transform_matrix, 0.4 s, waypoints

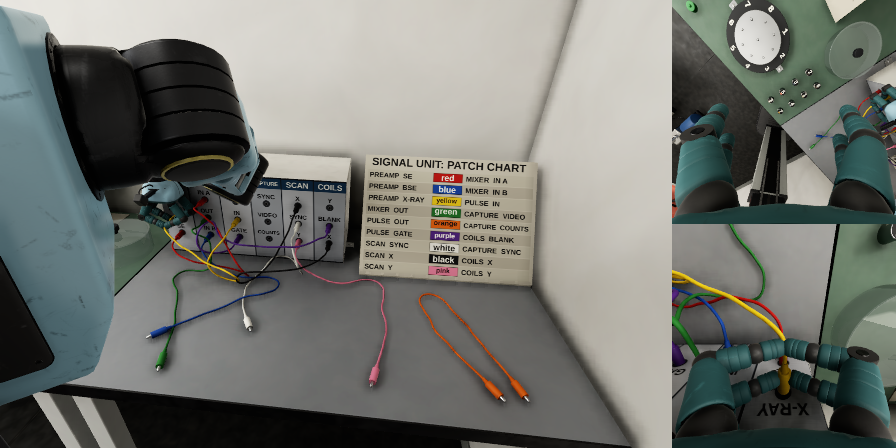R 580 -214 96, 0 0 -100, 57 82 0, 0, tips 19 -5 107, 19 6 107, -19 11 108, -19 -11 107. L 546 108 362, 0 0 -100, 29 -96 0, 112, tips 19 66 131, 19 -66 131, -19 -66 131, -19 66 131. Base. Camera -256 -199 520, 76 -44 -48, -49 -87 3
right matrix: -0.821 0.571 0.003 0.580 0.571 0.821 -0.001 -0.214 -0.002 0.001 -1.000 0.096; gripper: 0.000; thumb: 0.019 -0.005 0.107; index: 0.019 0.006 0.107; middle: -0.019 0.011 0.108; ring: -0.019 -0.011 0.107
left matrix: 0.956 0.293 -0.002 0.546 0.293 -0.956 -0.002 0.108 -0.002 0.001 -1.000 0.362; gripper: 0.112; thumb: 0.019 0.066 0.131; index: 0.019 -0.066 0.131; middle: -0.019 -0.066 0.131; ring: -0.019 0.066 0.131
base: 0.000 0.000 0.000

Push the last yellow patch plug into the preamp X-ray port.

right matrix: -0.821 0.571 0.001 0.589 0.571 0.821 0.000 -0.221 -0.001 0.000 -1.000 0.095; thumb: 0.019 0.003 0.099; index: 0.019 -0.008 0.095; middle: -0.019 -0.005 0.095; ring: -0.019 0.005 0.095
left matrix: 0.956 0.293 -0.004 0.547 0.293 -0.956 0.000 0.108 -0.004 -0.001 -1.000 0.361
